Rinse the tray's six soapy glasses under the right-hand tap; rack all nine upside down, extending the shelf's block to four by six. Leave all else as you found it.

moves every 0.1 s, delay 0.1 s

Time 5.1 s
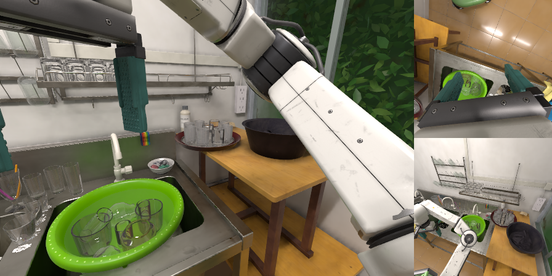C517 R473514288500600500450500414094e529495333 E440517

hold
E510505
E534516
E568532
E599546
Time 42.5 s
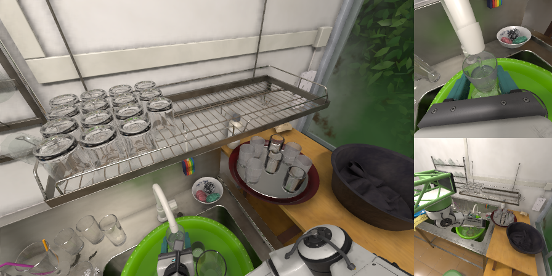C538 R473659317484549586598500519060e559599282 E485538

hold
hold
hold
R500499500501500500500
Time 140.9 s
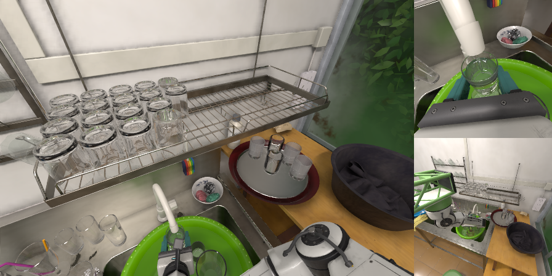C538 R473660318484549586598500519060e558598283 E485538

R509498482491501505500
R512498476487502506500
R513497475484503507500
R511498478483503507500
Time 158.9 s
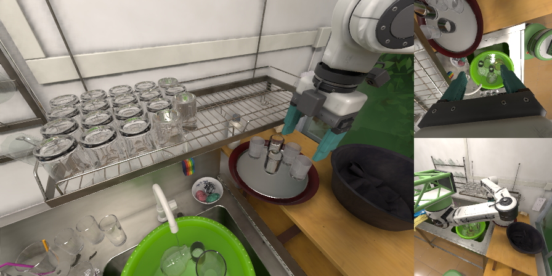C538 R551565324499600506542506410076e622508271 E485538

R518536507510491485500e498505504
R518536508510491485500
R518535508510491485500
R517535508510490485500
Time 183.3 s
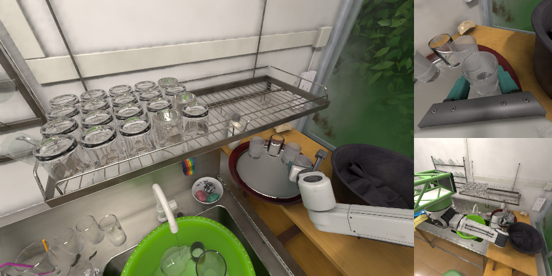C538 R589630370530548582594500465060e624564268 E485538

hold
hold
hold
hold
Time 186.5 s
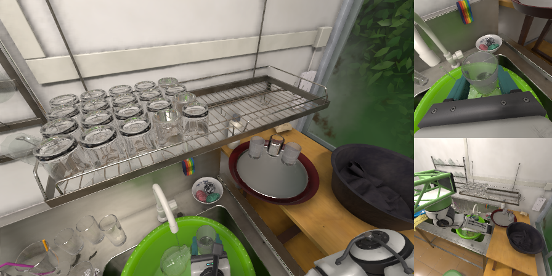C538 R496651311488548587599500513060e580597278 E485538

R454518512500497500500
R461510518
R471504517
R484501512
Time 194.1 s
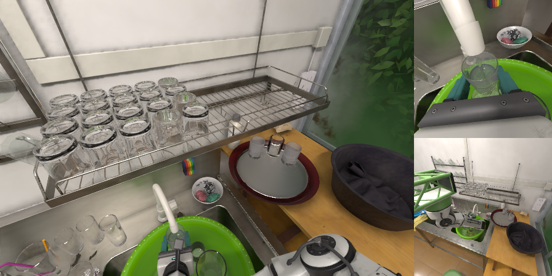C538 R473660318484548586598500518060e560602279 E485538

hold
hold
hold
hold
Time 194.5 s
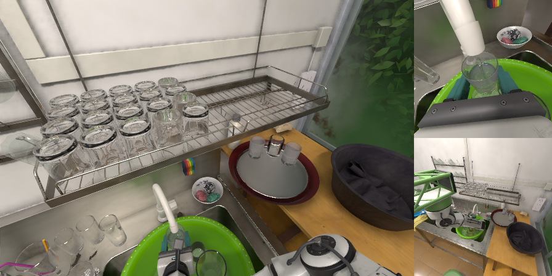C538 R473660318484548586598500518060e560602279 E485538

hold
hold
hold
hold
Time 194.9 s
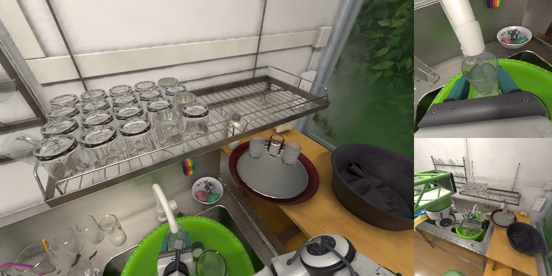C538 R473660318484548586598500518060e560602279 E485538

hold
hold
hold
hold
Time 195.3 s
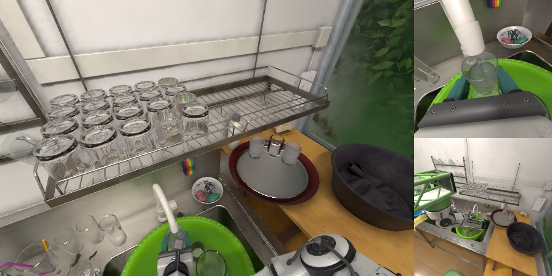C538 R473660318484548586598500518060e560602279 E485538

hold
hold
hold
hold
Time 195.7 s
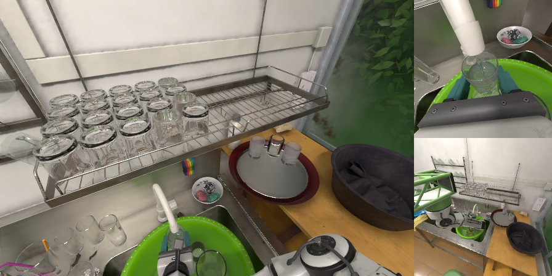C538 R473660318484548586598500518060e560602279 E485538

hold
hold
hold
hold
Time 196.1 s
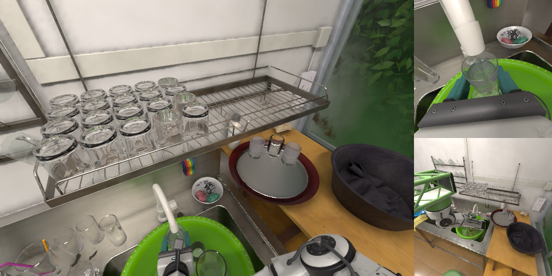C538 R473660318484548586598500518060e560602279 E485538

hold
hold
hold
hold
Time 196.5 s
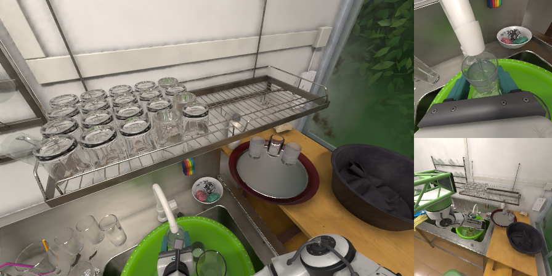C538 R473660318484548586598500518060e560602279 E485538

hold
hold
hold
hold
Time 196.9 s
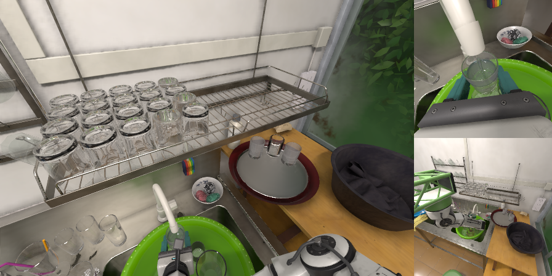C538 R473660318484548586598500518060e560602279 E485538

hold
hold
hold
hold
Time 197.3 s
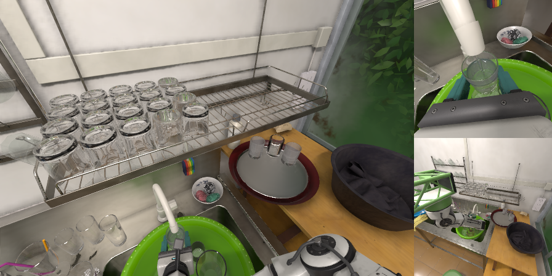C538 R473660318484548586598500518060e560602279 E485538

hold
hold
hold
hold
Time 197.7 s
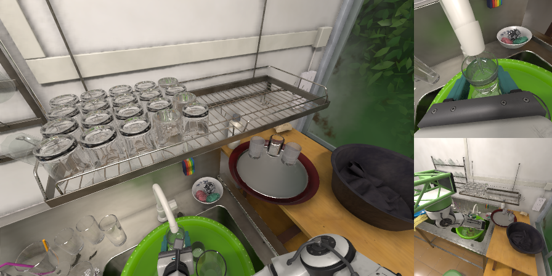C538 R473660318484548586598500518060e560602279 E485538

hold
hold
R505498491495500502500
R510498481490501504500
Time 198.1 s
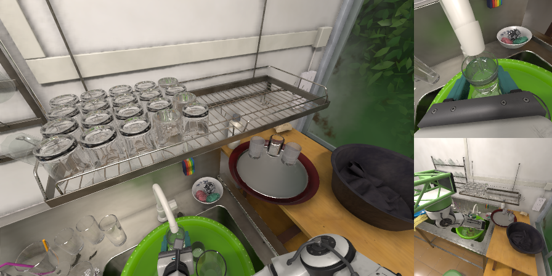C538 R473660318484548586598500518060e560602279 E485538

R513497476487502506500
R513498475485503507500
R511498479483503507500
R508499484483503507500
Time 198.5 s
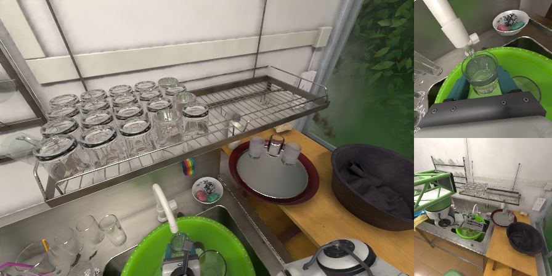C538 R478660309482562576598511515060e569603277 E485538

R505499490483503507500
R503499493483503507500
R502499495483503507500
R502500496484502508500
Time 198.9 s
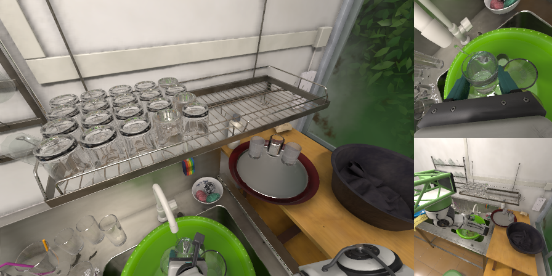C538 R480660304477577559597524506060e577602275 E485538

R502499496484502508500
R502498495483503507500
R502498495483503507500
R502499495483503507500
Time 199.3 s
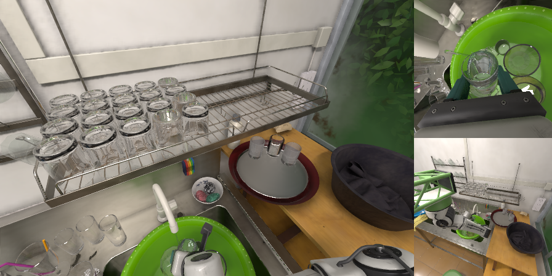C538 R481660302470587540594534495060e583600274 E485538

R502498495483503508500
R501497495483502508500
R502497496484502507500
R502497496483503507500
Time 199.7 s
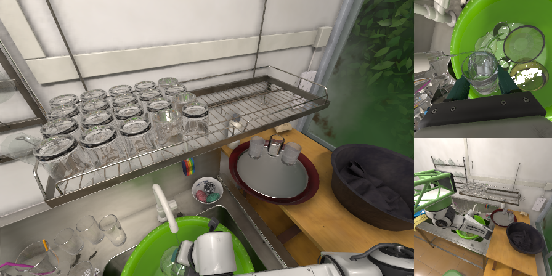C538 R482660300461590519589542482060e588598273 E485538

R502497495483503507500
R502497495483503507500
R502497495483502507500
R501496496483502508500
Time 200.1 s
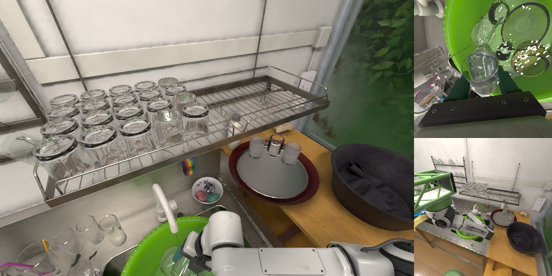C538 R483659298453588499584544468060e591596274 E485538

R501496496483503508500
R502496495483503507500
R502496496483503507500
R502496496483502507500
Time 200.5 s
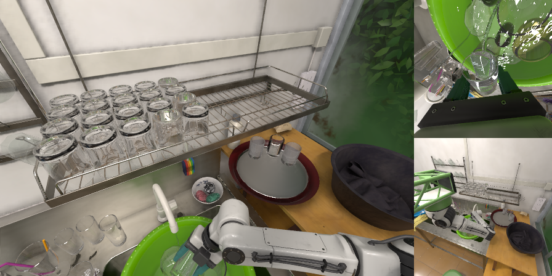C538 R483658297443580480577544453060e594594274 E485538

R501495496483502507500
R501495496483503507500
R502495496483503507500
R502495496484502507500
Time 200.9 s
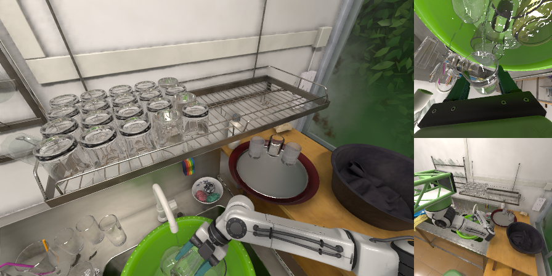C538 R484656295434566464571538440060e594595273 E485538

R501495497486502507500
R501496498489502505500
R501498499494501503500
R500499499498500501500
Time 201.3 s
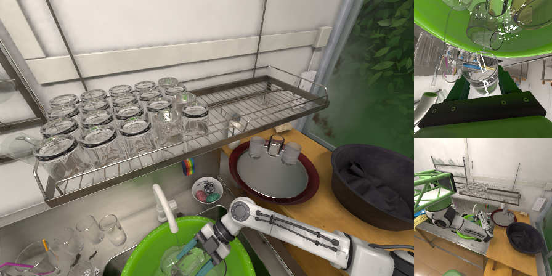C538 R484654294427551454565531431060e592599270 E485538

hold
hold
hold
hold
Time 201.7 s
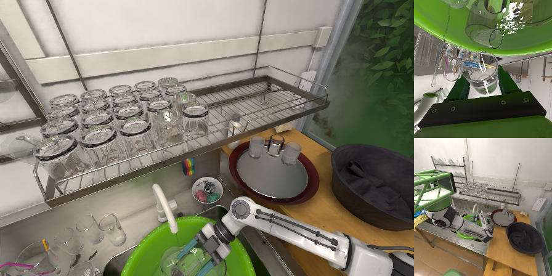C538 R484654294427550453565530430060e592599270 E485538

hold
hold
R500500500
hold
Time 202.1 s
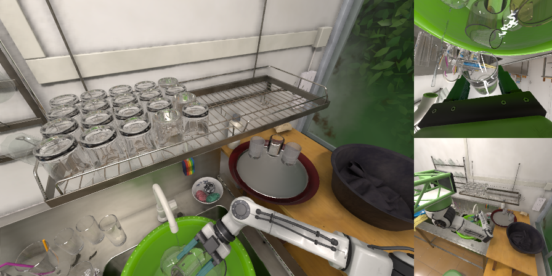C538 R484654294427550453565530430060e592599270 E485538

hold
hold
hold
R509487503501502497500
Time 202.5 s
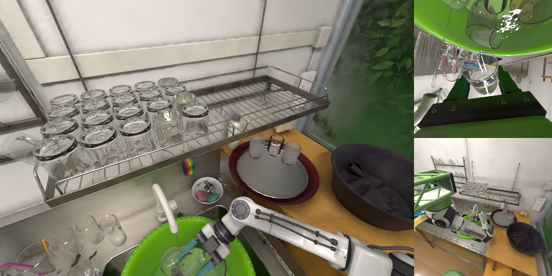C538 R484654294427550453565530430060e592600270 E485538

R518473507502503494500
R526461510503504492500e531471506
R528457511503505491500e533466507
R530454512503506491500e532464506
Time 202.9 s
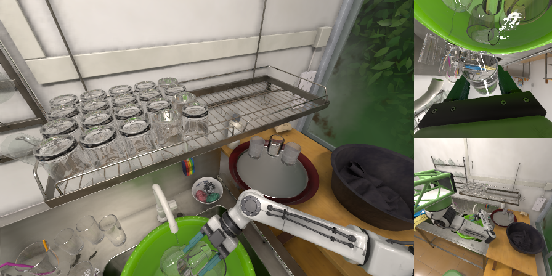C538 R491645296429557458564528429060e600593271 E485538

R530453512503505491500
R529453512502505491500
R529454512502505492500
R528453513502505492500e521462502
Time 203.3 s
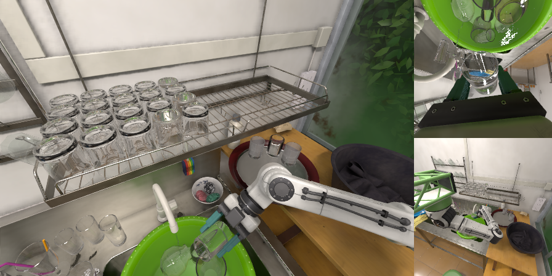C538 R503625301435568466562522425060e612577273 E485538

R528452513503505493500e520460501
R528452513502504493500e518461500
R528453513502504494500e515462499
R527452513502504494500e514462498
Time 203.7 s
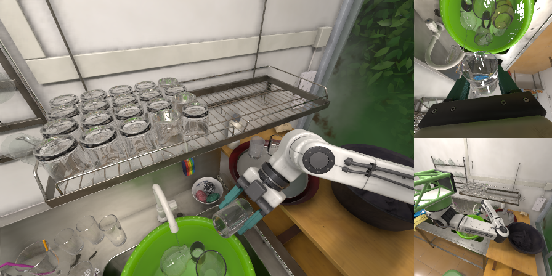C538 R515606307440576474558518421060e621561273 E485538

R526452513502504495500e513463496
R526451514501504496500e510464496
R525451514501504496500e508464496
R525451514501504496500e506468496
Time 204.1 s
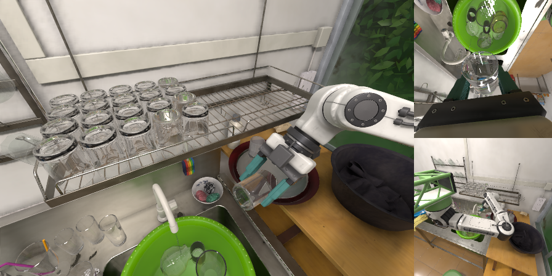C538 R527585312445581480555516418060e626545272 E485538

R525451514501504497500e505468495
R524451516501504497500e502468497
R523452519501504497500e499469499
R520456527501504497500e495472503
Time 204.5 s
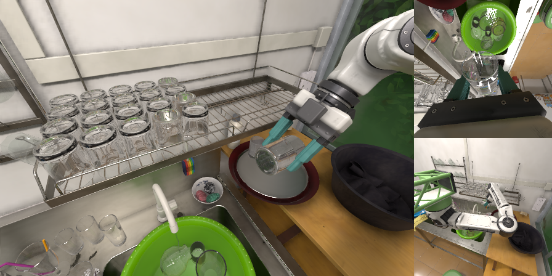C538 R537565319448584484550515415060e628531270 E485538

R518462535502505498500e489476510
R512471545502505499500e483481517
R506481552502504500500e477488524
R500491556502504500500e471494530
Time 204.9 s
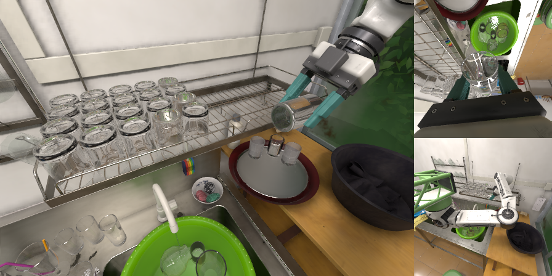C538 R545548333450586489545515412060e624521274 E485538

R497499557503504500500e469499530
R496505557503503501500e466501530
R495510556502503501500e463503529
R495521548500503499500e463508527
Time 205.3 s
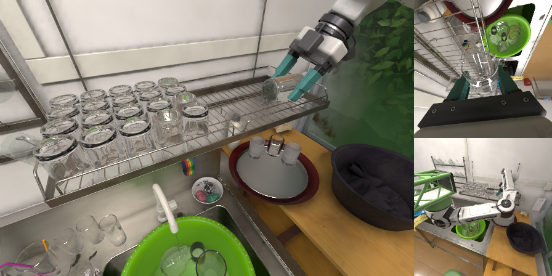C538 R544547357449586494541518411060e611519286 E485538

R496532537498502498500e465513525
R498535523497501498500e476514515
R499530511
R500522504499500499500
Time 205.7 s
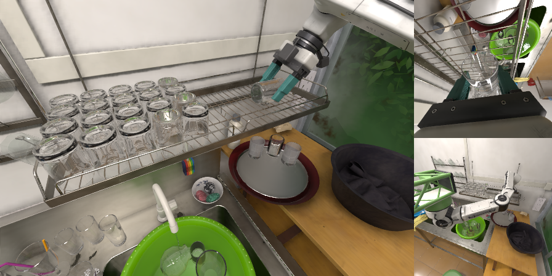C538 R543557373450586493539515409060e597523296 E485538

R500517501499500500510
R500509500
R500503499
hold
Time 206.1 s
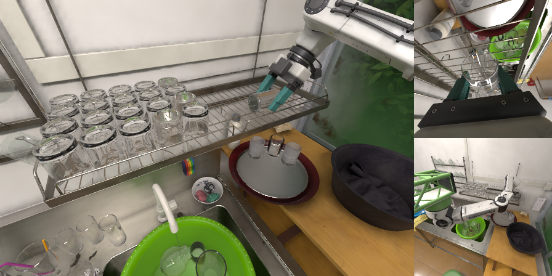C538 R542564374450586492539514409060e596527297 E485538

hold
hold
hold
hold
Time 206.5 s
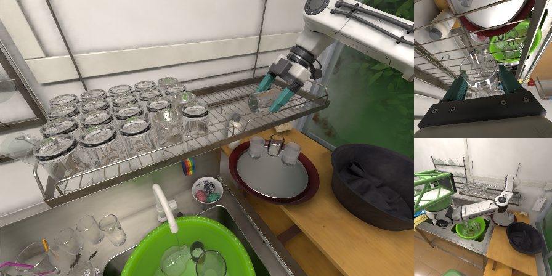C538 R542565374450586492539514409070e596528297 E485538

hold
R500500500502501494500
R500500500503502488500
R499500499503502484500
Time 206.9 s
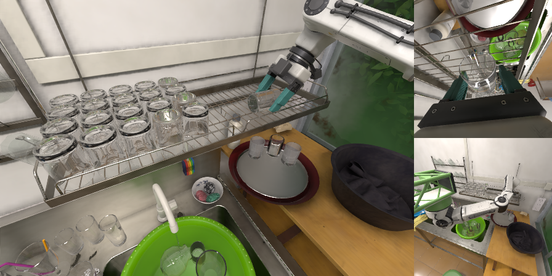C538 R543565374453588493538513409070e596527297 E485538

R500500499504502482500e493482502
R500500500505501481500
R500500500505501481500
R499500500505502481500e488483502
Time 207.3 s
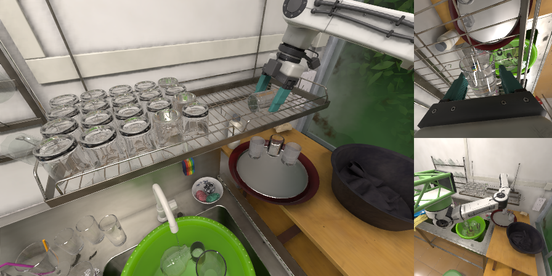C538 R543565374476597500539509408070e594520297 E485538

R500500499505502481500
R500499499505501481500
R500499500505501481500
R500499500506501481500
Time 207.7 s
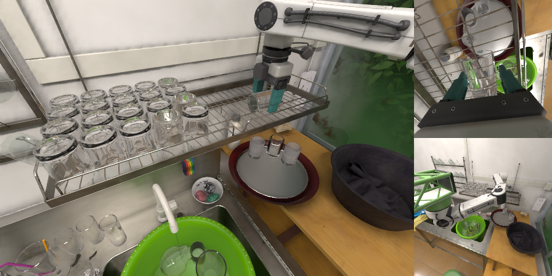C538 R542565374504600507539505408070e588514298 E485538

R500498499506500481500e483488503
R500498499506500481500
R500498500506501481500
R499499500507500481500
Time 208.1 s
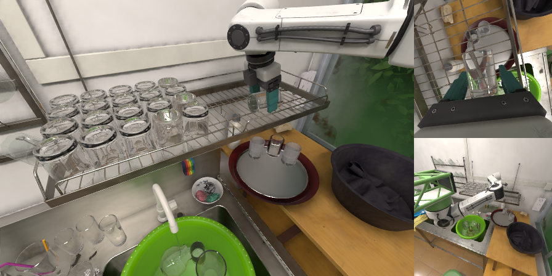C538 R543565374531594515539502408070e581510300 E485538

R499498500507500481500
R499497499507500481500e479494503
R499497499507500482500
R499497499506500485500
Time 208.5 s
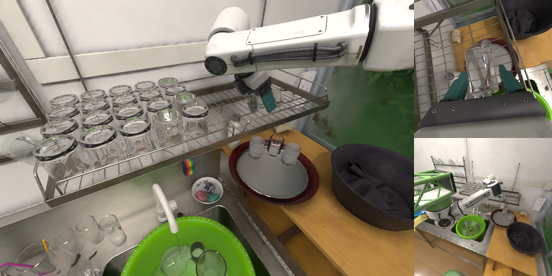C538 R542564374555580524539501408070e573508302 E485538

R500498500504500488500
R500499500502500493500
hold
hold
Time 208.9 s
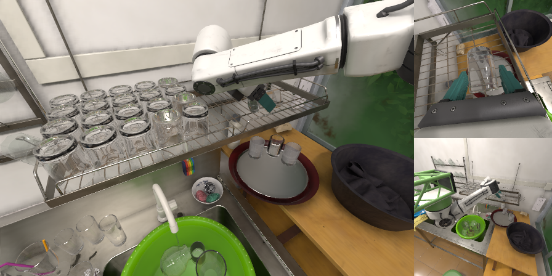C538 R542563374568567529539500408070e567508303 E485538

R500500500500500500460
R500500500500500500460
R500499500500500500460
hold
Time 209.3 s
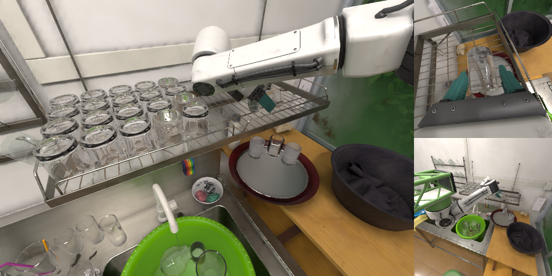C538 R542563374569567529539500408070e567508303 E485538

hold
R500500499500500500460
R500500499500500500490
R500500500500500500490
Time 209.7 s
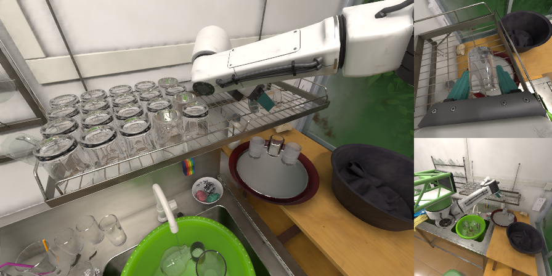C538 R542563374569567529539500408059e567508303 E485538

R500500500500500500490
hold
hold
hold
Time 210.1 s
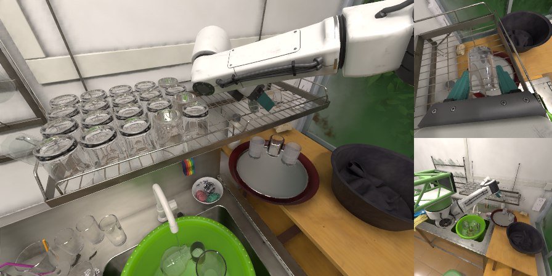C538 R542563374569567529539500408059e567508303 E485538

hold
hold
R500495499499502505500
R499490498497503510500
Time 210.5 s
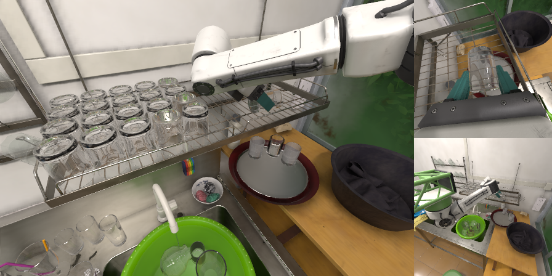C538 R542563374569567529539500408059e567508303 E485538

R499485497495504515500
R498482496494505517500
R496483498494506517500e506492496
R494485499495506517500e504494497
